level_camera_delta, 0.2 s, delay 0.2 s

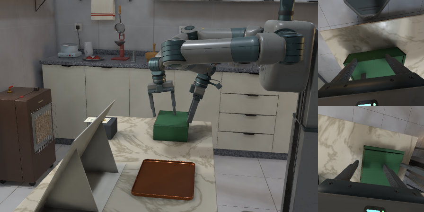R 38 514 1654, 16 99 -2, 98 -16 -12, 96. L 166 510 1593, -26 96 3, -12 0 -99, 110. Base. Camera 595, 1 28 96, 100 -2 0

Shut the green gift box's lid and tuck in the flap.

R498512500499500500499 L498507500500500499500 B500500500
